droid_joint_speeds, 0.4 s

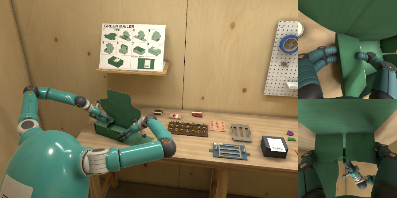R joints 98 72 -68 99 -50 48 32, 550 -68 867, 3 79 -61, -100 2 -3, 126, tips 0 -86 139, 12 70 146, -12 72 146. L joints 126 78 -96 118 -109 42 -15, 586 120 877, 52 -38 -76, -20 -93 32, 41, tips 0 29 129, 12 -29 130, -12 -29 130. Torso joints 346. Base. Camera -609 -904 1863, 76 44 -47, 49 -87 -2

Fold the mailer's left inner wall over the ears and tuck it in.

[0.01, -0.01, 0.00, 0.00, -0.01, 0.00, 0.01, 0.01, 0.000, 0.000, 0.000, 0.000, 0.000, 0.000, 0.000, 0.000, 0.000, -0.01, 0.00, 0.01, -0.02, 0.05, -0.03, -0.04, 0.69, 0.000, 0.001, 0.003, 0.000, 0.005, 0.003, 0.000, 0.000, 0.000, 0.000, 0.000, 0.000, 0.000]
